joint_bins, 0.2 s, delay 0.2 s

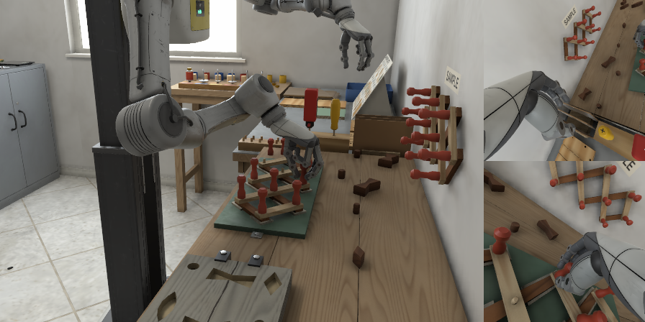R joints 7 38 -65 124 -20 -88 87, 417 -179 888, 7 -3 -100, 96 -26 8, 14, tips 16 35 134, 26 65 135, 5 65 134, -11 47 60. L joints 39 73 -47 128 64 -54 19, 562 248 1108, 0 0 -100, -71 71 0, 46, tips 13 -20 134, 26 -82 135, 6 -81 135, -11 -43 71. Torso joints 894. Camera 412 -1218 1275, -14 94 -33, 99 14 0

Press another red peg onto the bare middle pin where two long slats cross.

130 131 130 141 133 123 120 102 128 127 128 128 129 128 128 128 128 128 127 131 128 128 128 128 128 128 128 112 128 128 128 128 128 128 128 128 128 128 128 128 128
